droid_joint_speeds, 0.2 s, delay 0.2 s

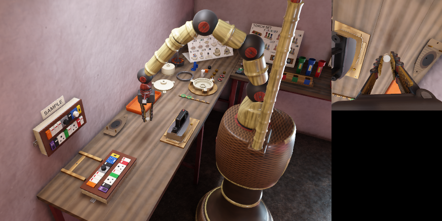R joints -12 20 35 87 -1 38 79, 595 121 120, 0 -1 -100, 91 42 -1, 23. Torso joints 265. Base. Camera -47 1205 1122, 35 -72 -61, -90 -43 0

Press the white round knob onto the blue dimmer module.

[-0.43, 0.27, -0.14, -0.33, -0.04, 0.18, 0.84, 0.91, 0.000, 0.000, 0.000, 0.00]
